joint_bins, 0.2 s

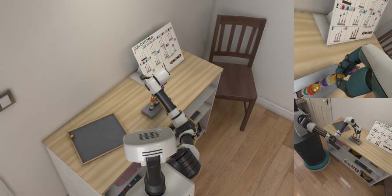R joints 41 47 93 21 -99 38, 520 -558 963, 1 0 -100, 69 -72 1, 7, tips 14 35 124, 24 56 125, 6 59 125, -10 43 56, -22 42 51. Torso joints 257. Base. Camera -227 303 2063, 48 -50 -72, -72 -70 0

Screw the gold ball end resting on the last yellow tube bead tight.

132 122 124 116 124 130 0 128 128 128 128 128 128 128 128 128 128 128 128 128 128 128 128 128 128 128
